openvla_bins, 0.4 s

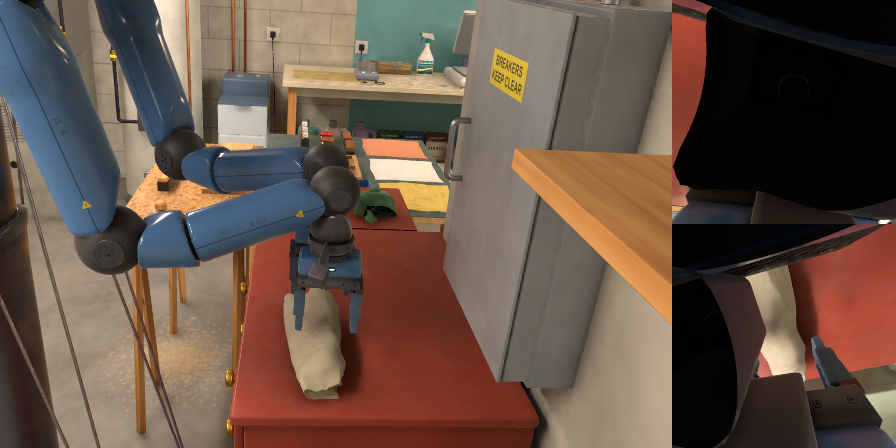R -16 156 978, -6 91 40, 100 6 2, 76. L -28 110 1080, -5 91 40, -100 -3 -7, 81. Base. Camera 1530, 6 -91 -40

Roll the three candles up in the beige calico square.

126 129 128 127 120 125 199 128 131 124 129 127 130 220 128 128 128
